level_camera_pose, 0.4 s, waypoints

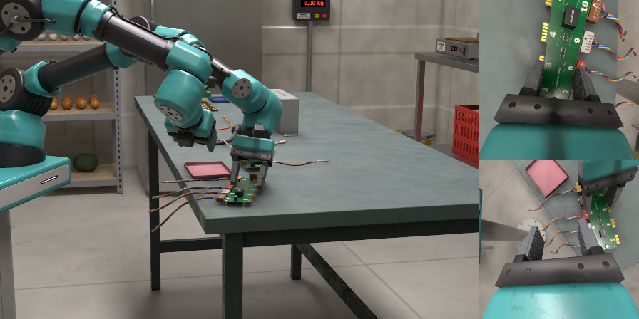R -93 349 1740, 15 62 77, 96 11 -27, 60. L 20 460 1801, -19 86 -47, -98 -11 18, 51. Camera 487, 0 22 98, 100 -1 0
R477587685515562577596511473060 L505615700481586453402489518051

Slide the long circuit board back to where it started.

L513616704493586449401489495038
